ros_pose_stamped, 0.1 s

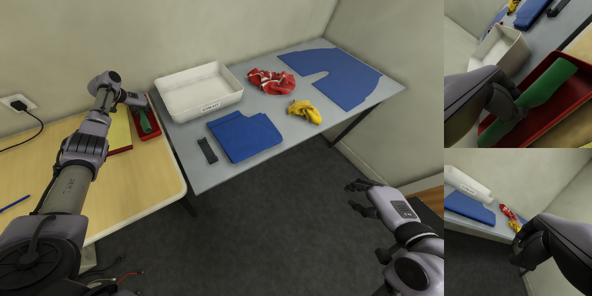R 539 -210 187, 33 23 -91, 76 51 40, 22, tips 15 28 124, 22 66 126, 5 65 125, -12 66 121, -32 66 110. L 496 696 41, 3 13 -99, -83 56 5, 12, tips 15 -24 125, 21 -51 126, 5 -50 125, -11 -51 123, -28 -48 109. Base. Camera 217 38 676, 44 29 -85, 55 -84 0
right_pose: {position: {x: 0.5387, y: -0.2101, z: 0.1867}, orientation: {x: 0.458, y: 0.865, z: 0.183, w: 0.095}}
right_gripper: {position: 0.0222}
right_thumb: {thumb_x: 0.0151, thumb_y: 0.0284, thumb_z: 0.1244}
right_index: {index_x: 0.0221, index_y: 0.0659, index_z: 0.1259}
right_middle: {middle_x: 0.0050, middle_y: 0.0653, middle_z: 0.1253}
right_ring: {ring_x: -0.0125, ring_y: 0.0662, ring_z: 0.1213}
right_little: {little_x: -0.0321, little_y: 0.0663, little_z: 0.1095}
left_pose: {position: {x: 0.4956, y: 0.6958, z: 0.0411}, orientation: {x: -0.465, y: 0.883, z: 0.051, w: 0.043}}
left_gripper: {position: 0.0117}
left_thumb: {thumb_x: 0.0154, thumb_y: -0.0238, thumb_z: 0.1254}
left_index: {index_x: 0.0207, index_y: -0.0508, index_z: 0.1258}
left_middle: {middle_x: 0.0050, middle_y: -0.0500, middle_z: 0.1252}
left_ring: {ring_x: -0.0110, ring_y: -0.0506, ring_z: 0.1226}
left_little: {little_x: -0.0283, little_y: -0.0484, little_z: 0.1095}
base: {forward: 0.0000, left: 0.0000, turn_left: 0.000}

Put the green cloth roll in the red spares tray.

right_pose: {position: {x: 0.5390, y: -0.2101, z: 0.1868}, orientation: {x: 0.458, y: 0.865, z: 0.183, w: 0.095}}
right_gripper: {position: 0.0227}
right_thumb: {thumb_x: 0.0151, thumb_y: 0.0279, thumb_z: 0.1248}
right_index: {index_x: 0.0219, index_y: 0.0658, index_z: 0.1259}
right_ring: {ring_x: -0.0127, ring_y: 0.0662, ring_z: 0.1213}
right_little: {little_x: -0.0316, little_y: 0.0657, little_z: 0.1096}
left_pose: {position: {x: 0.4887, y: 0.7002, z: 0.0339}, orientation: {x: -0.465, y: 0.883, z: 0.051, w: 0.044}}
left_gripper: {position: 0.0000}
left_thumb: {thumb_x: 0.0167, thumb_y: -0.0470, thumb_z: 0.1195}
left_index: {index_x: 0.0198, index_y: -0.0406, index_z: 0.1219}
left_middle: {middle_x: 0.0050, middle_y: -0.0464, middle_z: 0.1233}
left_ring: {ring_x: -0.0110, ring_y: -0.0461, ring_z: 0.1207}
left_little: {little_x: -0.0286, little_y: -0.0483, little_z: 0.1095}
base: {forward: 0.0001, left: 0.0000, turn_left: 0.000}
